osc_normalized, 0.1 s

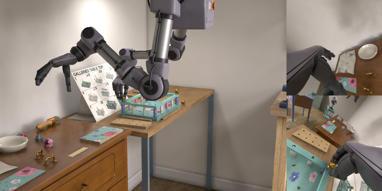R 442 -401 112, 0 0 -100, 22 97 0, 19, tips 14 28 124, 22 62 126, 5 61 126, -11 40 63, -27 37 56. L 466 288 316, 12 34 -93, -88 -40 -26, 96, tips 15 12 123, 26 -105 124, 5 -106 125, -16 -106 122, -40 -102 103. Base. Camera -279 1528 604, 29 -93 -23, -96 -29 -1

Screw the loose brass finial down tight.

[0.000, 0.000, 0.000, 0.000, -0.001, -0.307, 0.92, 0.000, 0.000, 0.000, 0.000, 0.000, 0.000, 0.000, 0.000, 0.000, 0.000, 0.000, 0.000, 0.000, 0.000, 0.000, 0.000, 0.000, 0.000, 0.000, 0.000, 0.000, -1.00, 0.000, 0.000, 0.000, 0.000, 0.000, 0.000, 0.000, 0.000, 0.000, 0.000, 0.000, 0.000, 0.000, 0.000, 0.000, 0.000, 0.000, 0.000]
